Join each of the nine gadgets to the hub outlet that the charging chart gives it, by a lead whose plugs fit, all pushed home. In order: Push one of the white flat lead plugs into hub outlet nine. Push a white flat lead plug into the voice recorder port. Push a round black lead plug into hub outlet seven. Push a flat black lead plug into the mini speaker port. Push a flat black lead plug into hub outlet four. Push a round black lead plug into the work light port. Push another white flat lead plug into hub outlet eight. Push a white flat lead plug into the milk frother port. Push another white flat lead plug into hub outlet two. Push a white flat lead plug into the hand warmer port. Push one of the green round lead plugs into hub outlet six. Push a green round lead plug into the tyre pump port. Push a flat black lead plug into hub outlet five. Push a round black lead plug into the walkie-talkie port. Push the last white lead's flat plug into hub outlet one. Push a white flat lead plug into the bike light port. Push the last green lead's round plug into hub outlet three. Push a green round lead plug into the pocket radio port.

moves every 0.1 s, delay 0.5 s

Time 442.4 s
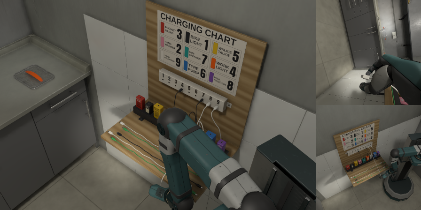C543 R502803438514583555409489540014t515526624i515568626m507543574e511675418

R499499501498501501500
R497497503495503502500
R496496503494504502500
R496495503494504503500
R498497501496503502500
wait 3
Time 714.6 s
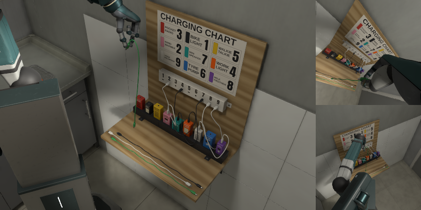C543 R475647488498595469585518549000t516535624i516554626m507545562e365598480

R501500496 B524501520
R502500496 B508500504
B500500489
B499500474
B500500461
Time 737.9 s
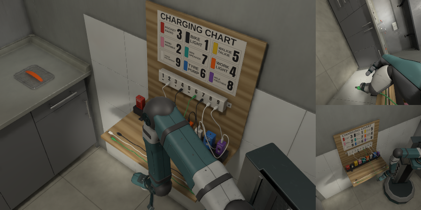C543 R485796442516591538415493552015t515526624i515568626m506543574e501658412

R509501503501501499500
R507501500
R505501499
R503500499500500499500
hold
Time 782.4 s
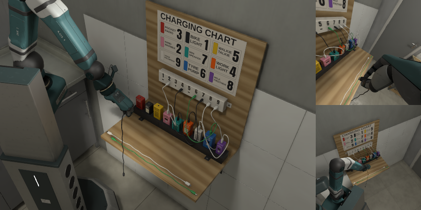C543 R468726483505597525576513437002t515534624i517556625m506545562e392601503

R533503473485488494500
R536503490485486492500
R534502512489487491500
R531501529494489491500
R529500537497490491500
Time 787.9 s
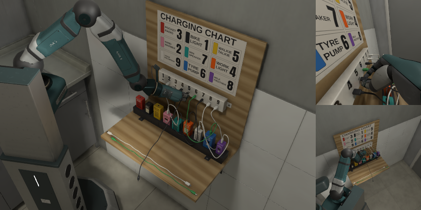C543 R531734521560557556568499427002t515535624i517556626m506545562e437629511

hold
R502500501
hold
R501500501
hold
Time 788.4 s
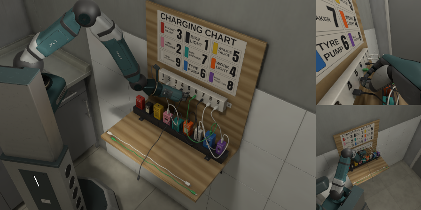C543 R531734521560557556568499427001t515535624i517556626m506545562e437629511

hold
hold
R500500500
Rt505515495
hold
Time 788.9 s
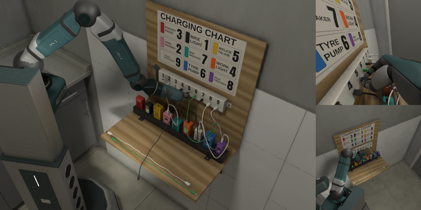C543 R531733521560557556568499427001t514535624i517556626m506545562e437629511

hold
hold
R501500501
hold
R501500502
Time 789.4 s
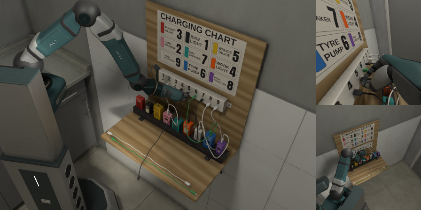C543 R531733521560557556568499427001t515535624i517556626m506545562e437629511

hold
hold
hold
hold
hold
R501500500
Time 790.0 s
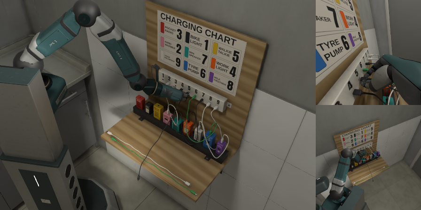C543 R531733521560557556568499427001t515535624i517556626m506545562e437629511

R500499500
R500499500
R500500499
Rt504514496i501486495
hold
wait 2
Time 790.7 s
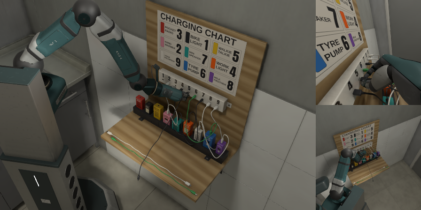C543 R531733521560557556568499427001t515535624i517556626m506545562e437629511

hold
hold
R499500499
hold
hold
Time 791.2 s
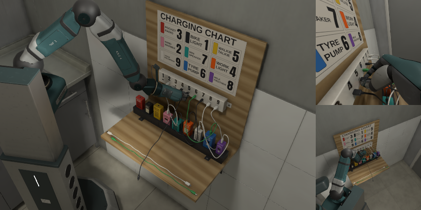C543 R531733521560557556568499427002t516534624i516556626m506545562e437629511

R500500499
hold
Rt501514495
hold
hold
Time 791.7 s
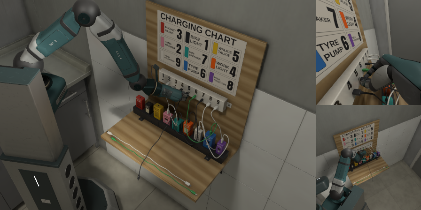C543 R531733520560557556568499427002t517534624i516556626m506545562e437628511

hold
hold
R500500501
hold
R501500501t500513495
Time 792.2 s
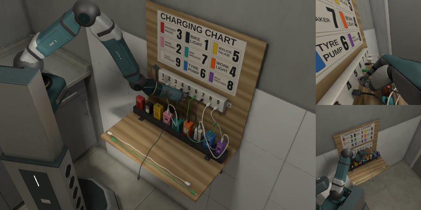C543 R531733520560557556568499427001t517535624i516557626m506545562e437628510

R501500501
R501500502
R501500502
hold
hold
hold
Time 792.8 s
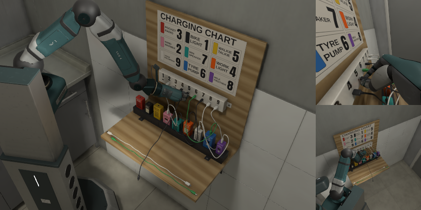C543 R531733520560557556568499427001t517535624i516557626m506545562e437629511

hold
hold
R500500500t500513496i503485494
R499500500
R498501499
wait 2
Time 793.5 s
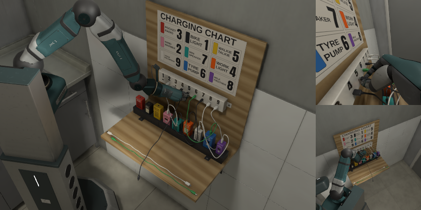C543 R531733521560557556568499427001t516535624i516557626m506545562e437629511

hold
R500500501
hold
R501500501
R501500502
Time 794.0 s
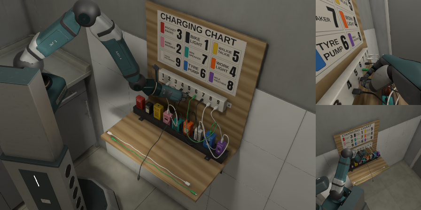C543 R531734520560557556568499427002t515534624i517556626m506545562e437629511

R501500502
hold
R501500501t503514496
hold
hold
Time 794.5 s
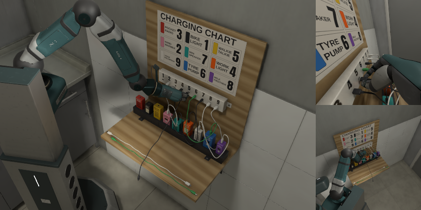C543 R531734521560557556568499427002t515534624i517556626m506545562e437629511

hold
hold
R500500500
R499499498
hold
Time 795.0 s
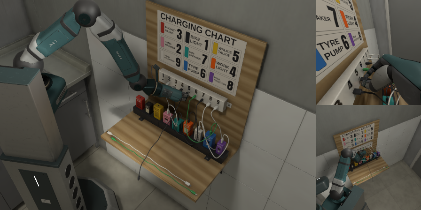C543 R531734521560557556568499427002t514534624i517556626m506545562e437629511

R499500498
Rt503515495i501487495
R500500499
hold
hold
